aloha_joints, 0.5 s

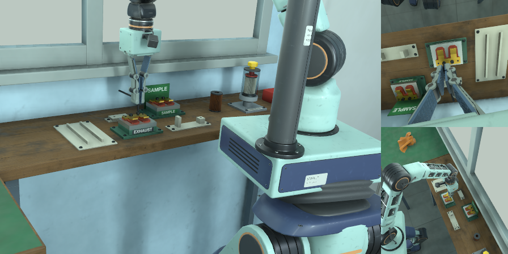R joints -39 27 -8 107 5 46 8, 430 247 96, 1 0 -100, -34 94 0, 4. Torso joints 316. Camera -705 610 454, 85 -40 -35, -39 -92 8
[-0.673, 0.476, -0.145, 1.872, 0.087, 0.795, 0.140, 0.03, 0.316]

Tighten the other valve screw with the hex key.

[-0.453, 0.469, 0.142, 1.883, -0.102, 0.787, -0.884, 0.00, 0.316]
